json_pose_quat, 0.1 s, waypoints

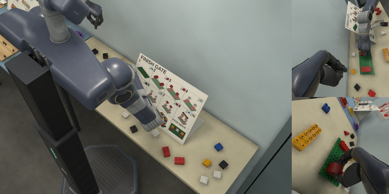R 382 113 50, 34 1 -94, -2 100 0, 26, tips 15 27 124, 24 67 125, 6 68 125, -10 43 56, -22 42 51. L 404 317 311, 0 0 -100, -50 87 0, 0, tips 15 -49 118, 27 -50 126, 4 -49 124, -10 -42 60, -21 -41 54. Base. Camera -324 -727 1328, 44 41 -80, 68 -74 -1
{"right": {"position": [0.382, 0.113, 0.050], "rotation": [0.174, -0.008, 0.985, 0.004], "gripper": 0.026, "thumb": [0.015, 0.027, 0.124], "index": [0.024, 0.067, 0.125], "middle": [0.006, 0.068, 0.125], "ring": [-0.010, 0.043, 0.056], "little": [-0.022, 0.042, 0.051]}, "left": {"position": [0.404, 0.317, 0.311], "rotation": [0.001, 0.258, -0.966, 0.002], "gripper": 0.000, "thumb": [0.015, -0.049, 0.118], "index": [0.027, -0.050, 0.126], "middle": [0.004, -0.049, 0.124], "ring": [-0.010, -0.042, 0.060], "little": [-0.021, -0.041, 0.054]}, "base": [0.000, 0.000, 0.000]}

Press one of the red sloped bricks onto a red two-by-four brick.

{"right": {"position": [0.382, 0.114, 0.050], "rotation": [0.175, -0.006, 0.985, 0.006], "gripper": 0.011, "thumb": [0.019, 0.059, 0.112], "index": [0.022, 0.051, 0.120], "middle": [0.005, 0.052, 0.118], "ring": [-0.010, 0.044, 0.056]}, "left": {"rotation": [0.001, 0.256, -0.967, 0.001], "thumb": [0.009, -0.041, 0.121], "index": [0.026, -0.050, 0.126], "middle": [0.004, -0.053, 0.125]}, "base": [0.000, 0.000, -0.001]}
